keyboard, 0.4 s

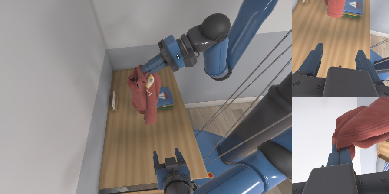R -16 283 362, -86 49 -9, 49 87 5, 5. L 42 523 165, -8 60 79, 99 -2 11, 70. Base. Camera 815, -5 76 65, 100 6 0

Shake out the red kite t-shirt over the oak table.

R> x1 L> a12 r16 s9 i6 e1 j1
